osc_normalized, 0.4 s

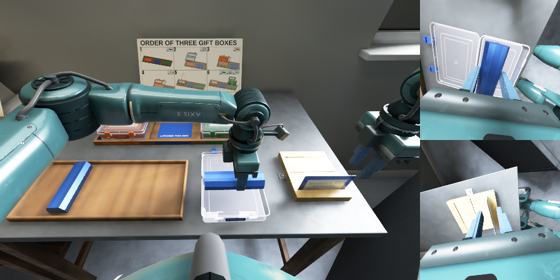R 395 -359 128, 0 0 -100, -100 -1 0, 30. L 400 -76 78, 0 -2 -100, -100 -1 0, 44. Base. Head 0 43. Camera 112 0 477, 73 0 -68, 0 -100 0

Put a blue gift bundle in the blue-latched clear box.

[0.007, 0.003, -0.040, 0.000, 0.000, 0.000, 0.45, -0.008, -0.004, -0.031, -0.002, 0.004, -0.009, 0.28, 0.000, 0.000, 0.000, 0.000, 0.000]
